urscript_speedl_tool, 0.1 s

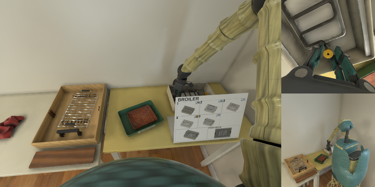R 277 692 628, 1 100 1, -57 1 -82, 34. Base. Head -4 47. Camera 767, 0 73 68, 100 0 0

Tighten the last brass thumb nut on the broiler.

speedl(in_tool([0.000, -0.001, -0.119, 0.00, 0.00, 0.00]), a=5)
rq_move(177)
set_base([0.000, 0.000, 0.00])
set_head([0.00, 0.00])
